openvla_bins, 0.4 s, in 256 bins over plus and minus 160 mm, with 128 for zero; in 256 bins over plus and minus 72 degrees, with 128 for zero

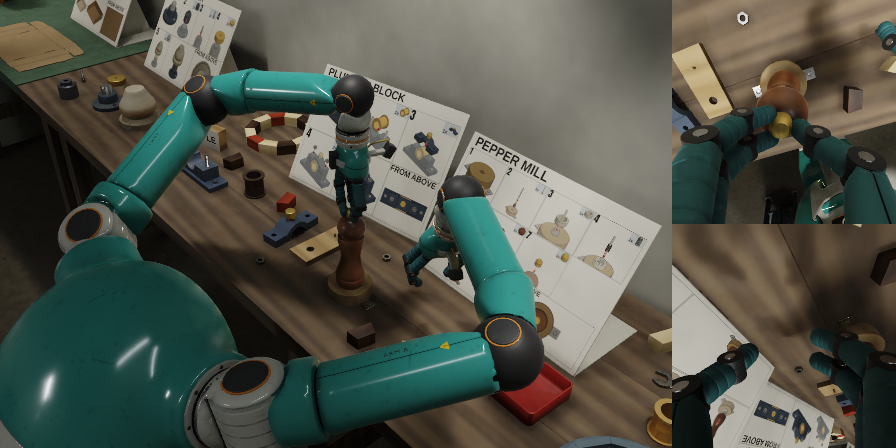R 179 90 1276, -7 56 82, -98 13 -17, 44, tips 0 -31 146, 12 30 147, -12 30 147. L 30 -24 1298, 0 81 58, 30 55 -78, 9, tips 0 14 145, 12 -14 146, -12 -11 146. Base. Camera 930, -1 -82 -58

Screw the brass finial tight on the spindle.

128 128 128 128 128 128 88 128 128 128 128 128 128 128 128 128 128 128 128 128 140 137 0 128 121 124 128 132 126 128 133 126 128 128 128
